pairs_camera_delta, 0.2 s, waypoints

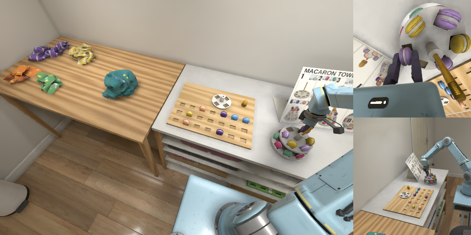R 599 60 694, 16 72 67, -77 52 -37, 24. Base. Camera 712, 0 -57 -82

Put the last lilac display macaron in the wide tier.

position x=+0 y=+8 z=+11 rotation rx=+0.1 ry=+0.0 rz=+0.0 grip=-6 | base forward=+0 left=+0 turn_left=+0.0
